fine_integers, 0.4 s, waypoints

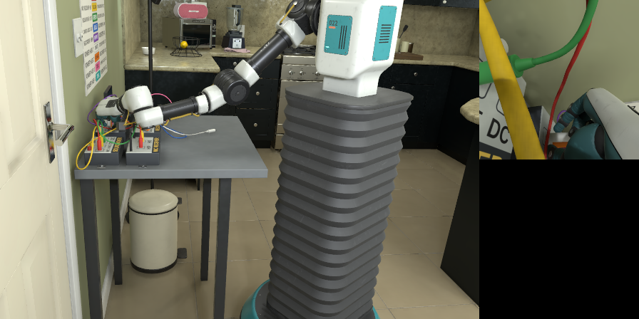R 515 -587 911, -33 -58 -74, 66 -71 25, 9, tips 15 30 124, 15 63 126, 6 43 74, -10 40 66, -21 39 59. Base. Camera 1182 769 1338, -65 -68 -34, -73 68 6
51495,-58702,91059,24266,8253,-7379,852,1510,2984,12441,1516,6332,12564,643,4338,7417,-983,4032,6575,-2126,3884,5939,0,0,0

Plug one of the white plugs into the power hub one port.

51463,-58868,93616,24268,8249,-7369,885,1559,2995,12474,1509,6308,12560,638,4345,7435,-984,4033,6585,-2073,3900,5916,-5,10,1
